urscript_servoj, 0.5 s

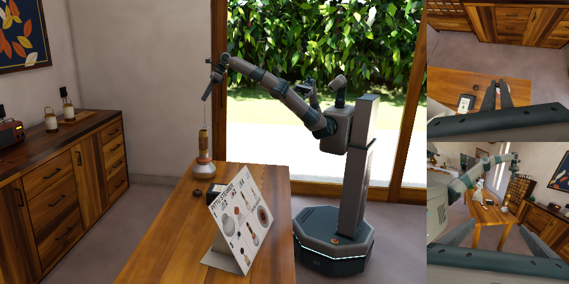R joints 56 41 1 125 -59 84 -11, 434 -167 375, 5 96 -26, 99 -2 11, 128. L joints -27 137 26 38 114 -88 -161, 606 738 495, 37 33 -87, 68 -74 0, 11. Torso joints 525. Base. Camera -562 2186 890, 57 -75 -34, -80 -60 -1
servoj([0.9850, 0.7147, 0.0133, 2.1747, -1.0272, 1.4585, -0.1949]) # right
rq_move(0) # right
servoj([-0.4626, 2.3986, 0.4612, 0.6683, 1.9954, -1.5298, -2.8087]) # left
rq_move(234) # left
set_torso([0.525])
set_base([0.000, 0.000, 0.0000])

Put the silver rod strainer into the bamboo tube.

servoj([0.9850, 0.7147, 0.0141, 2.1750, -1.0258, 1.4583, -0.1949]) # right
servoj([-0.4428, 2.3385, 0.4426, 0.8117, 1.9540, -1.4459, -2.7269]) # left
rq_move(255) # left
set_base([0.000, 0.000, 0.0001])
